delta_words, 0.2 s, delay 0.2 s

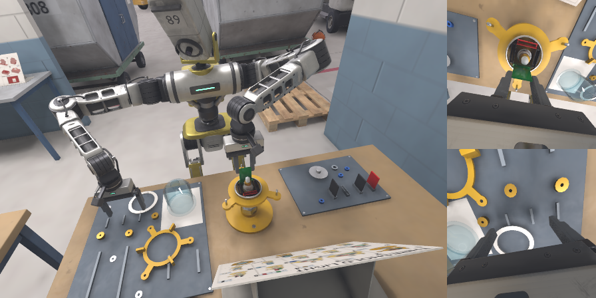R -414 625 473, 3 100 -9, -99 1 -16, 110. L 20 489 505, 0 100 0, -99 0 -15, 39. Base. Camera 676, -6 63 78, 100 10 0

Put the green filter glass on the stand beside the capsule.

R right 0 L down 3 open 10 B500500500
